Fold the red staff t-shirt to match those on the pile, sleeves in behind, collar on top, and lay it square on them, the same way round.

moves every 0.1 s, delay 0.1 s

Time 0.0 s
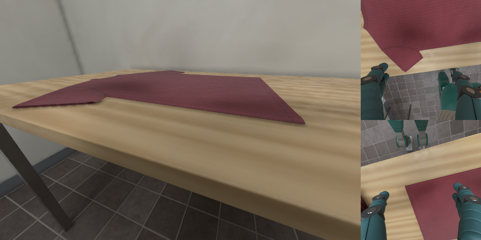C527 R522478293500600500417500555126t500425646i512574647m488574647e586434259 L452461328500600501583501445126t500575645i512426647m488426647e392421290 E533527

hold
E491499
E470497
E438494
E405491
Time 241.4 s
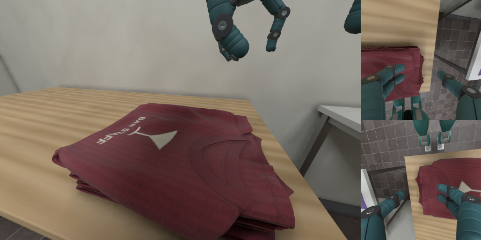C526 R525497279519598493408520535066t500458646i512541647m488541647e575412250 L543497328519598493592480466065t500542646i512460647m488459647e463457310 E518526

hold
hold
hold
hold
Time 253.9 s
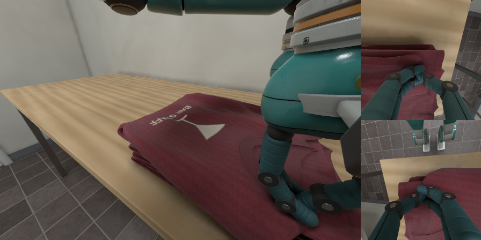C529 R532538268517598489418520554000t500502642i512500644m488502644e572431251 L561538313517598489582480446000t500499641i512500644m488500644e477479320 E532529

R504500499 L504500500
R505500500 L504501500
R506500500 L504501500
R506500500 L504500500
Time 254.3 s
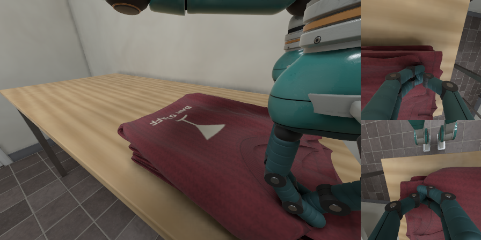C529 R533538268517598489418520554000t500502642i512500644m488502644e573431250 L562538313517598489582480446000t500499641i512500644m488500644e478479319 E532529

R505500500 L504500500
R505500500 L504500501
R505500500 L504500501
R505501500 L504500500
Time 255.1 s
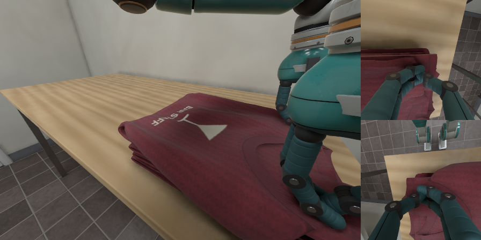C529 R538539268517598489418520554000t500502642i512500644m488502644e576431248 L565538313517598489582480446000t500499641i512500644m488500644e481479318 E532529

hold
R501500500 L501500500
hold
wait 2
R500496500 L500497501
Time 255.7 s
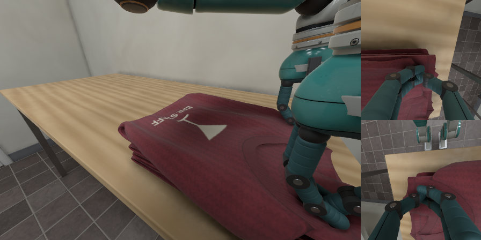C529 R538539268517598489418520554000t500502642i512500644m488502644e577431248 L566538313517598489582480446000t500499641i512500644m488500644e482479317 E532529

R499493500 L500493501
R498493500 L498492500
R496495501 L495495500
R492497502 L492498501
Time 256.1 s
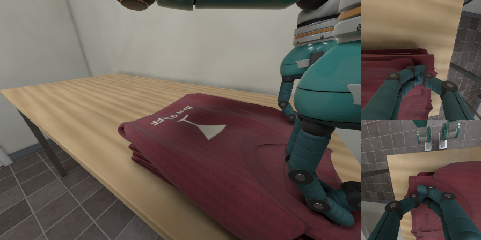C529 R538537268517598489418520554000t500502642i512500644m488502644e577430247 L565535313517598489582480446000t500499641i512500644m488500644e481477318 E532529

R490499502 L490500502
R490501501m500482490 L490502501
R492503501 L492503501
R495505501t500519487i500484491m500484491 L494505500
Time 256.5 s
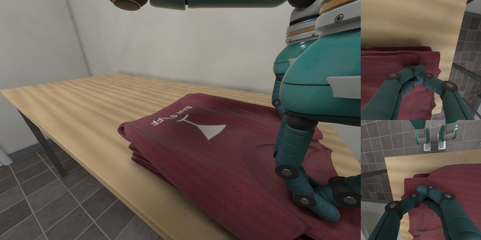C529 R534536268517598489418520554000t500502642i512500644m488502644e574430249 L561535314517598489582480446000t500499641i512500644m488500644e477478320 E532529

R497506501t500513491i500489494m500489494 L497507501
R499506500t500514491i500488494m500488494 L499507501
R500505500t500521485i500482490m500481490 L500505500
Ri500482489
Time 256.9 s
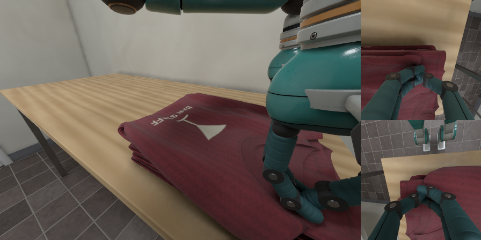C529 R533538269517598489418520554000t500501642i512500644m488502644e573432250 L560538314517598489582480446000t500499641i512500644m488500644e476479320 E532529

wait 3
Ri500483490 L500501500i500517490
R500501500
R500502500 L500502500
hold
hold
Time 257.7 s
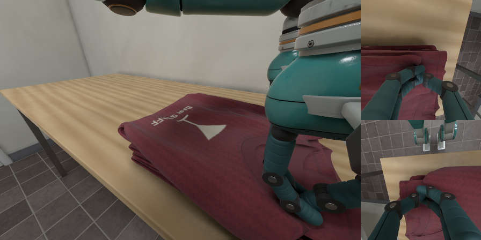C529 R533539269517598489418520554000t500502642i512499644m488501644e573432251 L560538314517598489582480446000t500499641i512500644m488501644e476479320 E532529

hold
hold
hold
L500502500
hold
R500502500
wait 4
R501501499 L501501500
R502501499 L502502500
R503501500 L503502500
R505501500 L503501500
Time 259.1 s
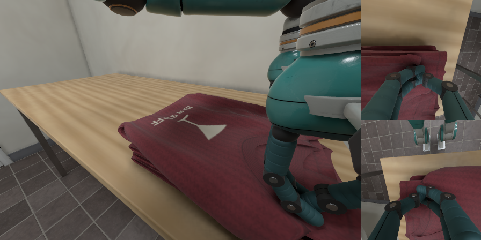C529 R533539269517598489418520554000t500502642i512499644m488501644e574432251 L560538314517598489582480446000t500499641i512500644m488501643e476479320 E532529

R505501500 L504501500
R505501500 L504501500
R505501500 L504501500
R505501499 L504501500
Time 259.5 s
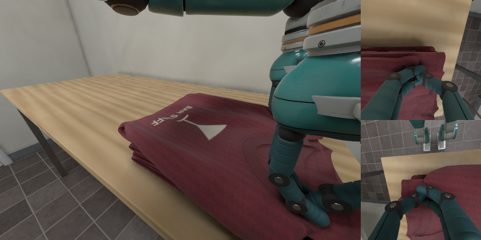C529 R534539269517598489418520554000t500502642i512499644m488501644e575432250 L561538314517598489582480447000t500499641i512500644m488501643e478479320 E532529

R505501499 L505501499
R505501500 L504501500
R505501500 L504502500
R504501500
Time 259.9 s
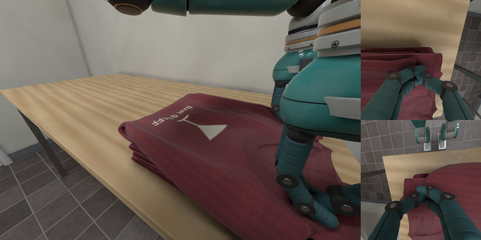C529 R536539268517598489418520554000t500502642i512499644m488501644e576432249 L563538314517598489582480446000t500499641i512500644m488501643e479479319 E532529

L502501500
L502501500
R501501500
hold
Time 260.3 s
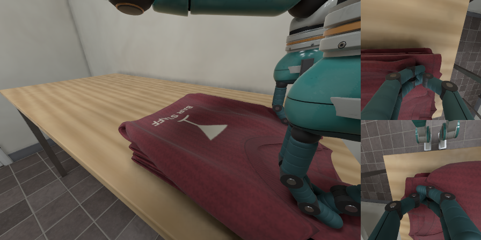C529 R537539268517598489418520554000t500502642i512499644m488501644e577432249 L564538314517598489582480446000t500498641i512500644m488501643e480479319 E532529

hold
hold
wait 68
R501498500 L500499500
R501494500 L500497500
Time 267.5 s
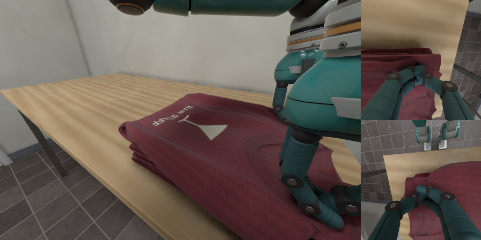C529 R537539268517598489418520554000t500502642i512499644m488501644e577432249 L564538314517598489582480446000t500498641i512500644m488501643e480479318 E532529

R500490501 L500495500
R500487501 L500492500
R500487500t500521485 L500489500
R500490499501500501500 L501488500t500481487m500516491
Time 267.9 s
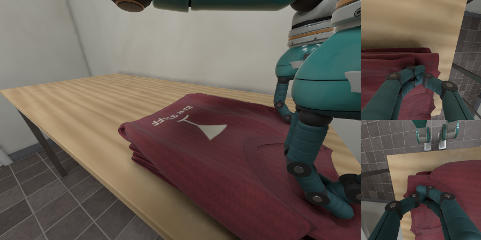C529 R538534269517598489418520554000t500502642i512499644m488501644e578430247 L564536314517598489582480446000t500499641i512500644m488501643e480478319 E532529

R500494499502500503500t500512491i500491494m500490493 L501490500t500489493i500509495m500508495
R500497499503500506500t500500499i500500499m500499499 L500492501501500501500t500501500i500499500m500498500
R498498498504500508500t500481503i500517502m500515502 L500494500502500503500t500519504i500483503m500482503
R498499496505500508500t500488504i500509503m500508503 L501495499504501504500t500512504i500491503m500490503
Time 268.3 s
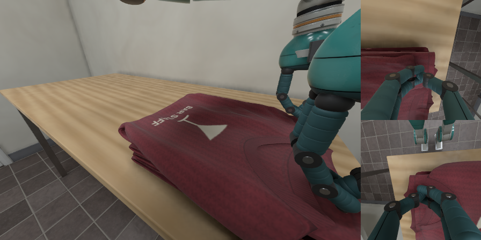C529 R537532268511599493417513555000t500500642i512501644m488502645e581428244 L564531314516598490582481446000t500500642i512498644m488499644e480475319 E532529

R497499495505500508500t500481504i500516503m500514502 L501495498504501504500t500519504i500485502m500484502
R497499494505500508500t500493502i500506501m500506501e515498487 L501495498504500505500t500507502i500495501m500494501
R496499493505500509500t500488500i500512500m500512500e515498486 L501496498504500505500t500511500i500489500m500489500
R496500493505500509500t500497500i500503500m500503500 L502496498504500505500t500503500i500496500m500496500
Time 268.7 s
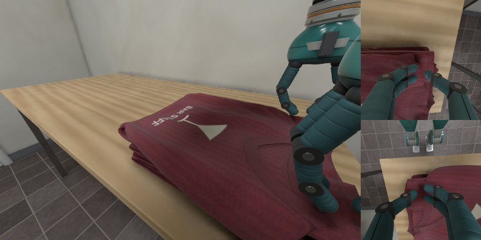C529 R536531266499600501416499555013t500484645i512514647m488514647e588428238 L564529313509599496583490445014t500517645i512485647m488485646e484472317 E532529

R495500493505500509500t500491500i500509500m500509500 L502497497504500505500t500508500i500491500m500491500
R495499492505500508500t500497500i500504500m500504500 L502496497505500504500t500503500i500496500m500496500
R495500491505500508500t500492500i500508500m500508500 L502498496505501504500t500507500i500493500m500493500
R494500492505500509500t500497500i500504500m500504500 L502497496504500504500t500503500i500497500m500497500
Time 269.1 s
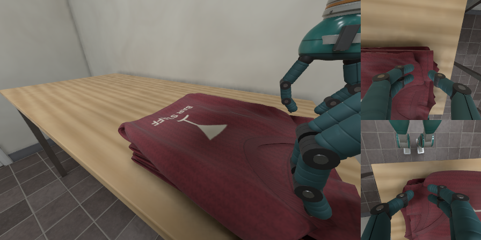C529 R533531263485598510418482554030t500476645i512523646m488523647e595429231 L565527312502600504583500444030t500524645i512477647m488477646e489469313 E532529

R495500492505500509500t500494500i500506500m500506500 L503497496504500505500t500506500i500494500m500494500
R496500493505500508500 L503498496504500505500
R497500496503500505500e515516491
Ri500502500e518528494
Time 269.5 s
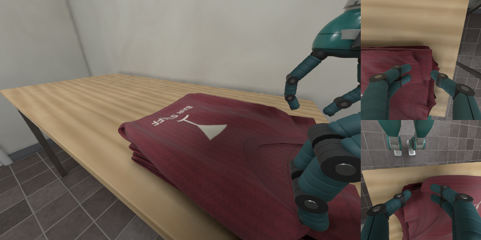C529 R531531261475595516420470552040t500471645i512528647m488528647e600431227 L566527311496600508583508445040t500529645i512472647m488472647e493467310 E532529

Re518532495
Re517534495
R499500500e516534495 L500499500
R499500500501500500500e514536495
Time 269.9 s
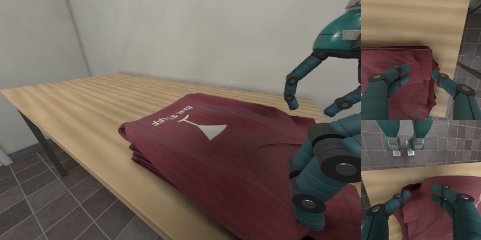C529 R531531260475595516420470553042t500470645i512529647m488529647e609448224 L566527311496600508583508445041t500530645i512471647m488471647e494467310 E532529

Re511535495
Re509536496
Re507536496
Re505537496
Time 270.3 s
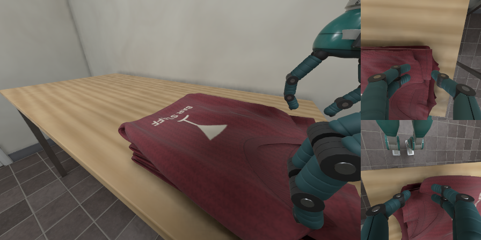C529 R531531260475595517420470553042t500470645i512529647m488529647e613459222 L566526311496600508583508445041t500530645i512471647m488471647e494467310 E532529

R499500501e502537497
Re500538497
Re499539497
Re496540497
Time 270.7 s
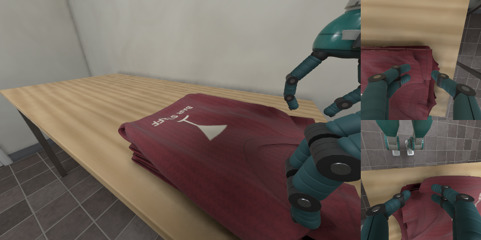C529 R531531260475595517420470553042t500470645i512529647m488529647e614479221 L566527311496600508583508445041t500530645i512471647m488471647e494467310 E532529

R499500500t500497500i500502500m500502500e495540497 Lt500503500i500498500m500498500
R498499498503500503500e498528490 L501498498502500502500
R497500496505500507500t500498500m500502500 L502499496504501504500t500502500
R497500495505499508500e507513477 L504499494504501504500
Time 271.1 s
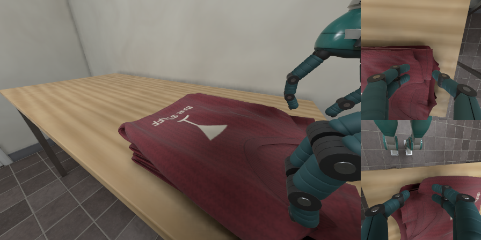C529 R530531260470593520422464551046t500468645i512530647m488530647e613491216 L566526310494599511583511445045t500532645i512470647m488470647e496467308 E532529

R496500496505499508500e495542476 L504498494504500504500
R495499498506499507500e470584477 L503499495504500504500
R497499500505500506500e443606479 L502500496503500504500
R501500501504501506500e421600483 L502499496503500503500
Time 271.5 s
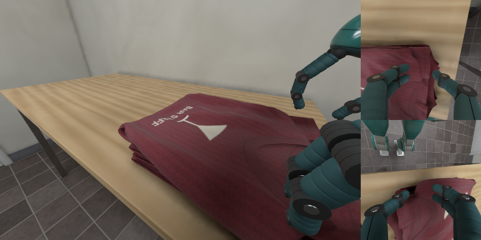C529 R529531259461589525425454547046t500468645i512531647m488531647e609509209 L567526308489598516582518445045t500532645i512469647m488469647e499466305 E532529

R502504501504501506500e414579482 L503498495503500503500
R501508499504501507500e429553479 L503500494504500504500
R499510500505501507500e462526474 L504499494504500504500
R499512500505500506500e490511471 L504501493503500504500
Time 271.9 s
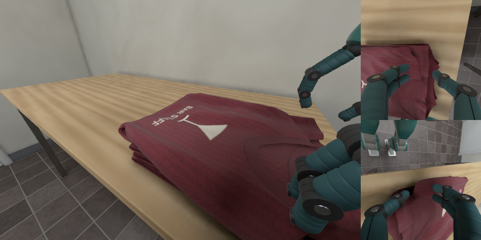C529 R529533258452582530431443545046t500468645i512531647m488531647e577543200 L568525306484596521581525447045t500532645i512469647m488469647e503465301 E532529

R499512500504500505500e501504472 L504500494503501504500
R499511501503500505500e503502475 L503501495503501503500
R499509501503500505500e504501478 L502500496503500502500
R500508500503500504500e505500481 L502500497502500502500
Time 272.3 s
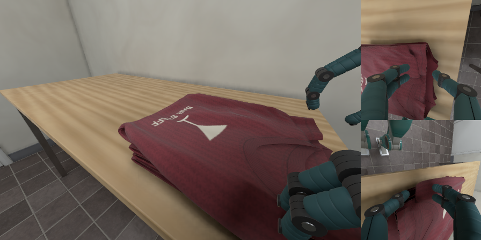C529 R528539259445576535437435542046t500468645i512531647m488531647e575546186 L570525304479594526579532448045t500532645i512469647m488469647e508465294 E532529

R500506500502500503500e506499485 L501500498501500502500
R499504500501500502500e507497490 L501500498
R499503500501500501500e505498494
Re502499497
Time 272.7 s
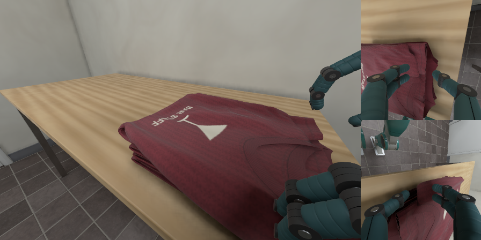C529 R528540259443573537439432540046t500468645i512531647m488531647e577546182 L570525303477594527578534448045t500532645i512469647m488469647e509465293 E532529

L500500500
L500499500501500500500
hold
hold
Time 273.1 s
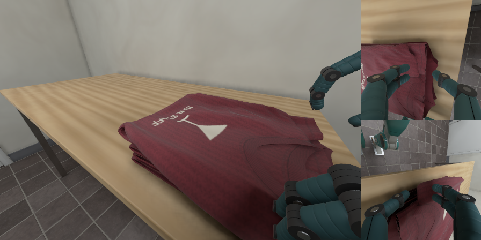C529 R528541259443573537439432540046t500468645i512531647m488531647e577545181 L570525303477593527578534448045t500532645i512469647m488469647e510465292 E532529

R500497500
R500494500499500499500 L499501500499500500500
R500491501499500498500 L499501501
R500489500498500498500e512493516 L499501502499500499500
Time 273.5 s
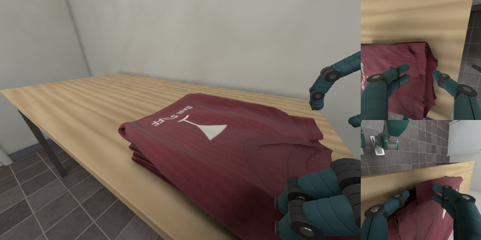C529 R528538259444574537438433540046t500468645i512531647m488531647e578545184 L570525303477594527578534448045t500532645i512469647m488469647e509466293 E532529

R500485501498500497500e512492521 L498501502498500498500
R501483502498500496500e486503531 L497502502
R500484502497501496500e473508533 L497501502498499498500
R500489502496501495500e483502530 L496502502497499498500
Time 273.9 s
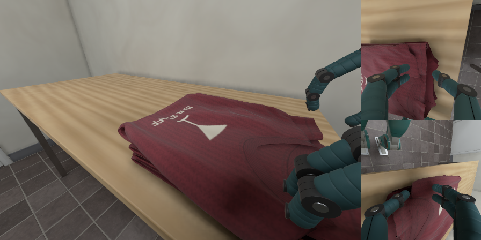C529 R528533259447577535435437542046t500468645i512531647m488531647e578544192 L569526304479595525579531447045t500532645i512469647m488469647e508465295 E532529

R501494503496500494500e502493525 L496501503497500498500
R502498504496500493500e513488521 L496503503497500498500
R504499505495500493500e518485519 L496503503497500497500
R505499506495500493500e520482518 L496501503497500497500
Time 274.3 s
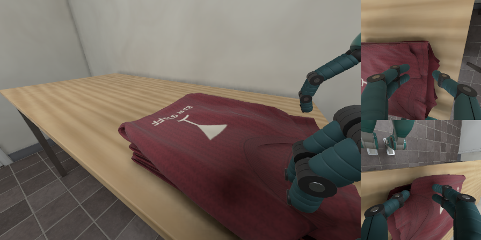C529 R529530260455584530430446546046t500468645i512531647m488531647e577542203 L567527305482596520580526446045t500532645i512469647m488469647e505466299 E532529

R505500506495499493500e520481517 L496502503497500498500
R506500507496499493500e519481516 L496503503497499498500
R507500507496500494500e517481516 L496503503497499497500
R506500507495500494500e515481516 L496502504497500497500
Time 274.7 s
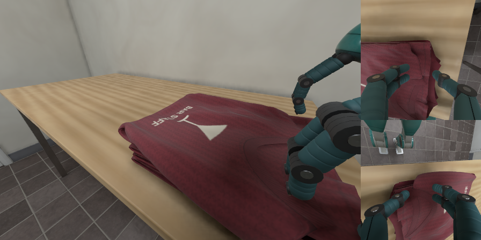C529 R533530264464591523424458550046t500468645i512531647m488531647e587532213 L565528306486598516582520446045t500532645i512469647m488469647e500467304 E532529

R505499507495500493500e513480517 L496502504497500498500
R505499507496500493500e512479516 L496501503498500498500
R504500505496500493500e511480514 L496503502497500498500
R503500503496500493500e510480515 L496503503497499497500
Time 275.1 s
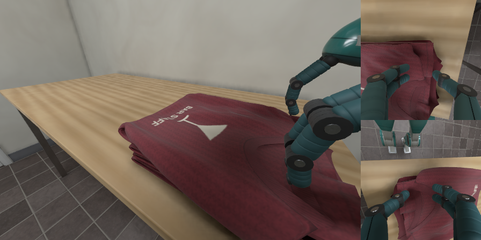C529 R535530266473595518421467552046t500468645i512531647m488531647e591526218 L564529307489599512582516445045t500532645i512469647m488469647e497468307 E532529

R501500502496500493500e508480515 L496502504497499497500
R500502501495500493500e506481515 L495503503497500498500
R500502501495500493500e504482514 L496501503497500498500
R500504501496500493500e503484513 L496503503497500497500
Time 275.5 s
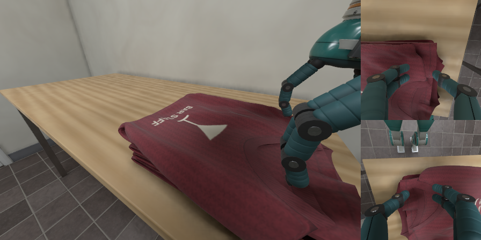C529 R535530267483598511418480554046t500468645i512531647m488531647e595517224 L562530309493599508583510445045t500532645i512469647m488469647e493469310 E532529

R499505500496500494500e502486512 L496503504498500497500
R499505500496500494500e501487511 L496502503498500498500
R499505500496500495500e500488509 L497501503498499498500
R500505500497500495500e500489508 L497502502498499498500
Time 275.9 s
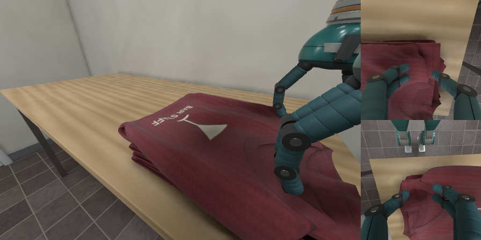C529 R535532267492600505417491555046t500468645i512531647m488531647e596511230 L561531310496600504583505445045t500532645i512469647m488469647e489470313 E532529

R500505500497500496500e501490507 L497502501498500499500
R500504500498500497500e501490506 L498501502498500499500
R500502500498500498500e502490505 L499501502
R500502500499500498500e502491504 L499501501499500499500
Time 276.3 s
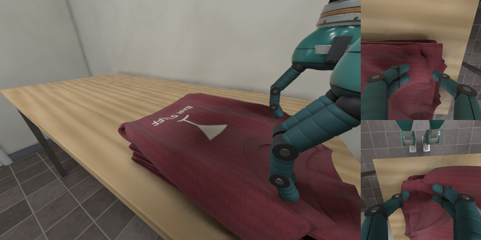C529 R535534267498600501417497555046t500468645i512531647m488531647e596506233 L560532311498600501584502445045t500532645i512469647m488469647e487471315 E532529

Re502494502 L499500500
hold
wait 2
R500501500 L500501500
Re503493501
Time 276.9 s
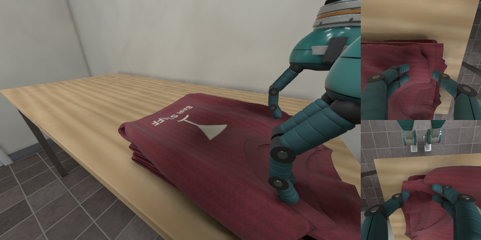C529 R535534267499600501417499555046t500468645i512531647m488531647e597504234 L559532311499600501584501445045t500532645i512469647m488469647e486471315 E532529

R500502500e505490501 L500503500
R500503500e504491500 L500503500
R500504500e504493500 L500504500
R500504500e504492500 L500504500
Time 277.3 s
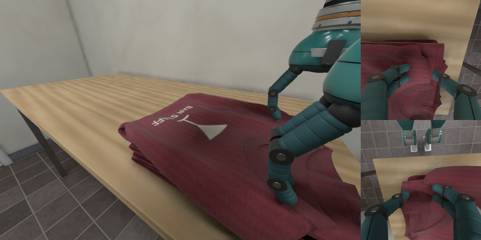C529 R535535267499600501417499555046t500468645i512531647m488531647e598501234 L559533311499600501584501445045t500532645i512469647m488469647e486472315 E532529

R500504500e504493500 L500505500
R500503500e503492500 L500503500
R500504499499500500500e503493500 L500505500
R500504500e503493500 L500504500
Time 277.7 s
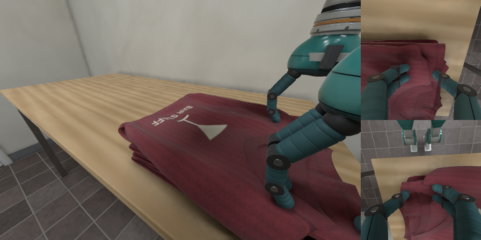C529 R535537267499600501417499555046t500468645i512531647m488531647e600497234 L559535311499600501584501445045t500532645i512469647m488469647e486473315 E532529

R500503500e503492500 L500504500
R500502500e503492500
Re503495500
hold
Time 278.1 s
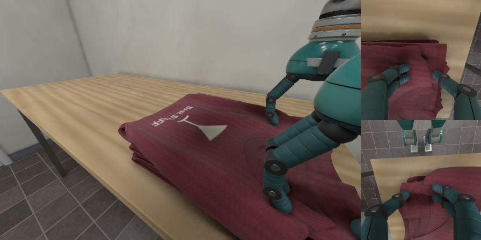C529 R535538267499600500417499555046t500468645i512531647m488531647e601494234 L560536311499600501583501445046t500532645i512469647m488469647e486474315 E532529

Ri500501500
L500500500
hold
R500501500
Rm500501500 Li500499499
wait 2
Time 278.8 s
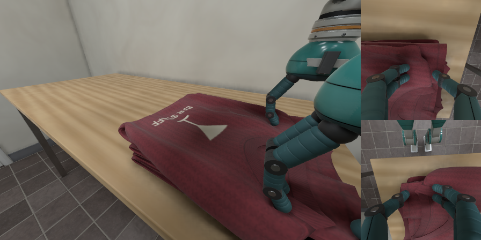C529 R535538267499600500417499555046t500468645i512531646m488531647e601494234 L559536311499600501583501445046t500532645i512469646m488469647e486474315 E532529

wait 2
R500501500501500501500 L500501500501500502500i500500501
R501502499501500502500 L501502499503500504500
R501502499502500502500 L501502499503500505500
R501501500502500502500 L501502499503500505500
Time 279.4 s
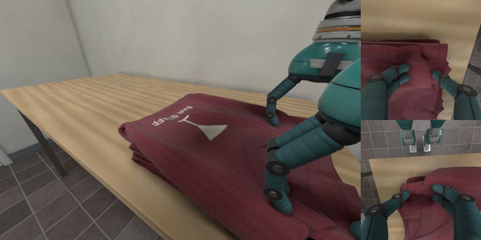C529 R535538267497600502417497555046t500468645i512531646m488531646e602494233 L560537311495600503583506445046t500532645i512469647m488469647e488473314 E532529

R500502500501500503500 L500502499503500505500
R500502500501499503500 L500502499503500505500
hold
Ri500501501
